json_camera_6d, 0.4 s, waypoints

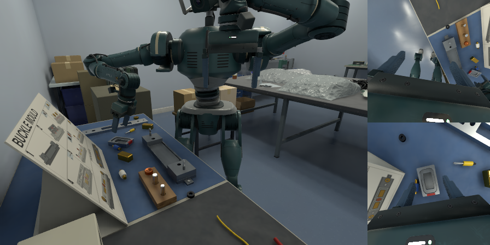R -274 16 823, -33 83 44, 30 -35 89, 66. L 118 -102 493, 3 93 36, -99 -4 17, 110. Base. Camera 1188, -3 -93 -36
{"right": {"position": [-0.274, 0.016, 0.823], "rotation": [-0.894, -0.426, 0.138, 0.304, -0.349, 0.886], "gripper": 0.066}, "left": {"position": [0.118, -0.102, 0.493], "rotation": [-0.169, 0.360, -0.918, -0.985, -0.036, 0.167], "gripper": 0.110}, "base": [0.000, 0.000, 0.000]}

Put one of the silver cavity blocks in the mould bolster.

{"right": {"position": [-0.306, 0.065, 0.845], "rotation": [-0.951, -0.082, 0.298, 0.307, -0.356, 0.883], "gripper": 0.072}, "left": {"position": [0.118, -0.102, 0.493], "rotation": [-0.168, 0.360, -0.918, -0.985, -0.036, 0.167], "gripper": 0.110}, "base": [0.000, 0.000, 0.000]}
